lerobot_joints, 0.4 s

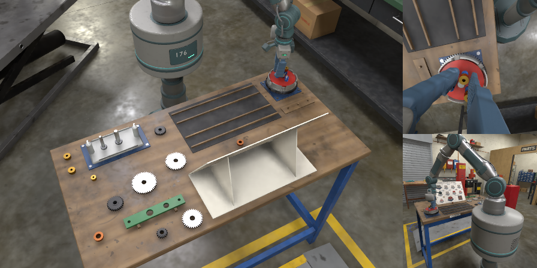R joints -27 42 102 0 36 -31, 530 250 85, 0 1 -100, -84 54 0, 24. Torso joints 274. Base. Camera 1384 -624 1084, -55 32 -77, 52 86 -1
{"j1.pos": -26.5, "j2.pos": 41.9, "j3.pos": 101.7, "j4.pos": 0.3, "j5.pos": 35.9, "j6.pos": -31.2, "grip.pos": 26, "t1.pos": 274.4, "forward.pos": 0.0, "left.pos": 0.0, "turn_left.pos": 0.0}

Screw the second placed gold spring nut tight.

{"j1.pos": -25.5, "j2.pos": 41.4, "j3.pos": 102.7, "j4.pos": 0.5, "j5.pos": 35.5, "j6.pos": -85.7, "grip.pos": 26, "t1.pos": 274.5, "forward.pos": 0.0, "left.pos": 0.0, "turn_left.pos": 0.0}
